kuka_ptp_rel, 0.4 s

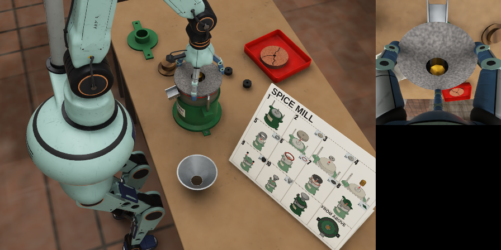R joints 0 1 136 1 34 -60, 298 0 180, 0 0 -100, 50 86 1, 141, tips 0 -82 145, 67 38 147, -67 37 147. Torso joints 269. Base. Camera -63 -894 1275, 20 54 -82, 94 -34 0

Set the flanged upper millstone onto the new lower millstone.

PTP_REL {A1 -0.02, A2 1.26, A3 0.32, A4 0.01, A5 -1.57, A6 0.00}
GRIP(126.6)
